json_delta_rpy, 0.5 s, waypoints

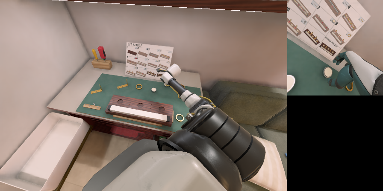R 437 -614 81, 1 -1 -100, 64 -77 2, 54, tips 15 12 124, 24 82 125, 6 82 125, -10 40 66, -21 39 59. Base. Head -38 52. Camera 53 -53 711, 48 -38 -79, -61 -79 0

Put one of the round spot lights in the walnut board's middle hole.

{"arm": {"position": {"x": 3.0, "y": -3.2, "z": -29.7}, "rotation": {"roll": -0.6, "pitch": -0.1, "yaw": 0.0}, "thumb": {"thumb_x": 0.1, "thumb_y": -0.2, "thumb_z": 0.0}, "index": {"index_x": 0.0, "index_y": 0.7, "index_z": 0.3}, "ring": {"ring_x": -0.1, "ring_y": 0.0, "ring_z": 0.1}, "little": {"little_x": -0.3, "little_y": 0.0, "little_z": -0.6}}, "head": {"pan": 0.1, "tilt": 0.0}}
